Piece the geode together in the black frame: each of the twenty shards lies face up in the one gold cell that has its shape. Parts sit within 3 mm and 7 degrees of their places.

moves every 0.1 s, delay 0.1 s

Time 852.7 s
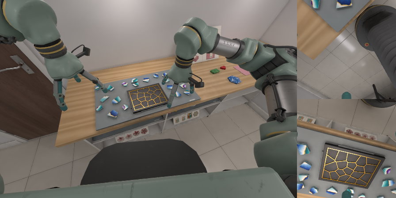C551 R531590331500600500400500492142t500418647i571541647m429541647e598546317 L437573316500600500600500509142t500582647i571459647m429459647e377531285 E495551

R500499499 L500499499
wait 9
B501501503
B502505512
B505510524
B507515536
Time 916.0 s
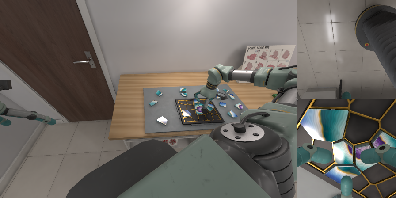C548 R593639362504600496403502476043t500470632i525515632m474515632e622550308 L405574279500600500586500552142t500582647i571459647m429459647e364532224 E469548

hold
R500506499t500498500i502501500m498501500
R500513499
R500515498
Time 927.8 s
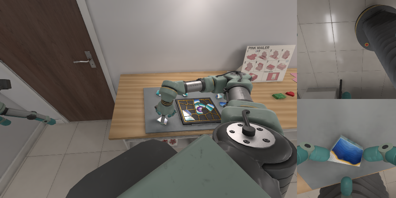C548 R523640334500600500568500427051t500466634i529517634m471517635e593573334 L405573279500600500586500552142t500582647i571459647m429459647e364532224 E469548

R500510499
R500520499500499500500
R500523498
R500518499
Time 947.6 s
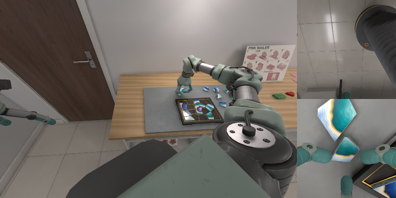C548 R562640392500600500520500402044t500470633i526515633m474515633e597568332 L405574279500600500586500552142t500582647i571459647m429459647e364532224 E469548

hold
R500510498500498500500
R501520497500496500500
R501523496
R501518497
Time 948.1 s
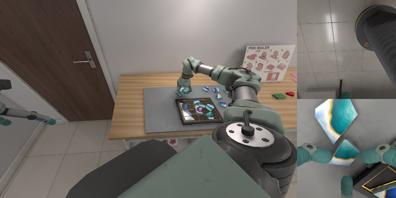C548 R562644392500600500522500403044t500470632i526515633m474515633e597570332 L405574279500600500586500552142t500582647i571459647m429459647e364532224 E469548

R500509498
hold
hold
hold
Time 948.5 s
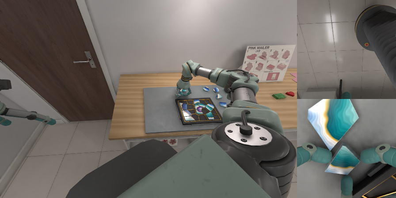C548 R562648391500600500524500403044t500470632i526515633m474515633e597572331 L405574279500600500586500552142t500582647i571459647m429459647e364532224 E469548

Rt500502500i496498500m504497500
Rt500509500
Rt500506500i495497500m505497500
Rt500504500i496497500m504497500
Rt500499500i498499499m502499499
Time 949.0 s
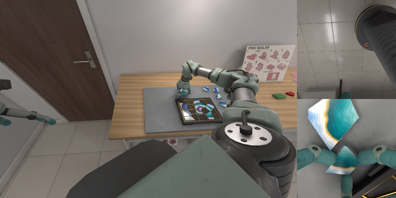C548 R562648391500600500524500403034t500476633i522512633m478513633e597572331 L405574279500600500586500552142t500582647i571459647m429459647e364532224 E469548

Rt500502498i495498497m505497497
R500498499
R500493499t500503498i495497497m505497497
R500487497
R502479489t500503499i494497497m506497497
R506475478t500504499
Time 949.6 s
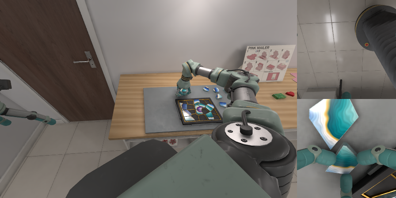C548 R562646391500600500524500403032t500476632i521512632m479512632e597571331 L405574279500600500586500552142t500582647i571459647m429459647e364532224 E469548

R511476461500501500500i493496496m507496496
R516481447t500505498i492496496m508496496
R518488436t500506497
R519493433500501500500i490495495m509495495
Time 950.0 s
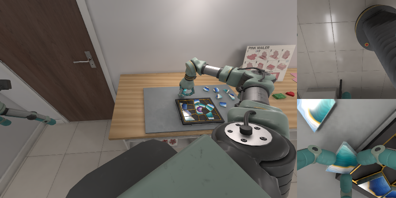C548 R565640382500600500523500403032t500476633i521512632m479511632e606565325 L405574279500600500586500552142t500582647i571459647m429459647e364532224 E469548

R519496432500502500500t500507496i490495494m510495495
R518499434i489494494m510494494
R515503443
R511507455499501501500
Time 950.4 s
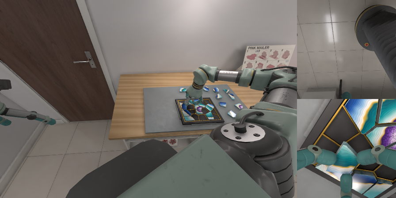C548 R571638361500600501521501402032t500476633i521512633m479512632e618555313 L405574279500600500586500552142t500582647i571459647m429459647e364532224 E469548

R507507472
hold
hold
hold
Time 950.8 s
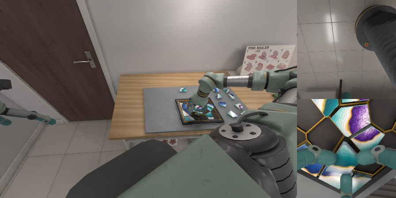C548 R574641350500600501521501402032t500476633i521512633m479512632e622550308 L405574279500600500586500552142t500582647i571459647m429459647e364532225 E469548

hold
hold
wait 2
R500498500
hold
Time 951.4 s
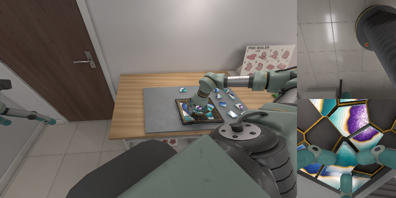C548 R575641349500600500521500402032t500476633i521512633m479512632e622550307 L405574279500600500586500552142t500582647i571459647m429459647e364532225 E469548

hold
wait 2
R500503498501501500500
R500508498
R499511498
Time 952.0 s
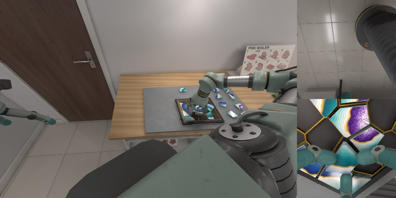C548 R575641350500600500520500402032t500476633i521512633m479512632e622550307 L405574279500600500586500552142t500582647i571459647m429459647e364532225 E469548

R500510499
hold
R500502499501500500500
hold
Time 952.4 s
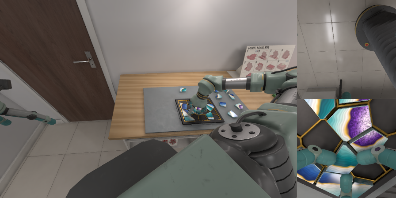C548 R575645350500600501520501402032t500476633i521512633m479512632e621551308 L405574279500600500586500552142t500582647i571459647m429459647e364532225 E469548

hold
hold
hold
Rt500504498i494497497m505497498
R499498499t500500499i499500500m501500500
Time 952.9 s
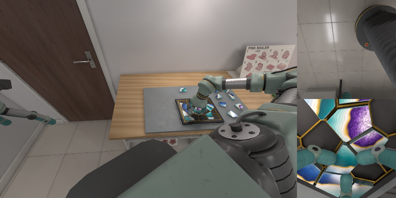C548 R575645350500600501520502402032t500476633i521512633m479512632e621551308 L405574279500600500586500552142t500582647i571459647m429459647e364532225 E469548

Rt500498500i501501500m499501500
R499496499t500497500i503502500m497502500
R500491499t500496500i504502500m496502500
R500485501500501500500t500493501i507504502m493504502
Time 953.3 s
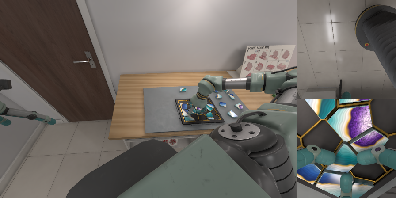C548 R574645350500600501520501402034t500474632i522512633m478512633e621551308 L405574279500600500586500552142t500582647i571459647m429459647e364532225 E469548

R499483511500506500500t500493502i506504502m494504502
R498485525500513500500
R497489548500524500500
R495492567500533500500
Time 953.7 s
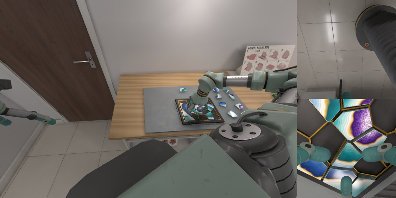C548 R574640353500600501514501401050t500467634i529516634m472516634e621551309 L405574279500600500586500552142t500582647i571459647m429459647e364532225 E469548

R494495579499539500500
R493496584499541500500e456535546
R493497582500541500500
R493497580500539500500
